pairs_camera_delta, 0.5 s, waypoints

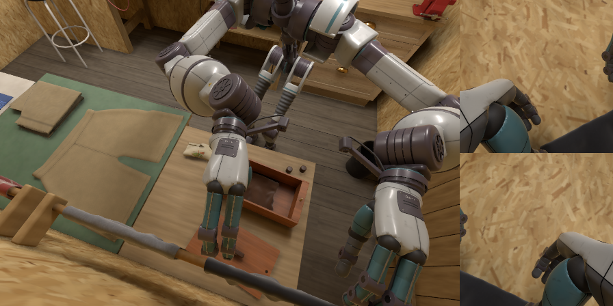R -4 136 357, -6 98 18, -19 17 -97, 44, tips 21 26 153, 30 90 154, 5 90 154. L 187 199 336, -41 88 24, 20 -17 97, 44, tips 21 -26 153, 30 -91 154, 6 -90 155. Camera 1690, 2 -48 -88

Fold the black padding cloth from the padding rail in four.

R: position x=-5 y=+15 z=+12 rotation rx=-2.5 ry=-1.3 rz=+0.7 grip=-1 thumb thumb_x=+0 thumb_y=+0 thumb_z=+0 index index_x=+0 index_y=+0 index_z=+0 | L: position x=-12 y=+12 z=+12 rotation rx=-4.6 ry=-1.7 rz=-0.5 grip=-1 thumb thumb_x=+0 thumb_y=+0 thumb_z=+0
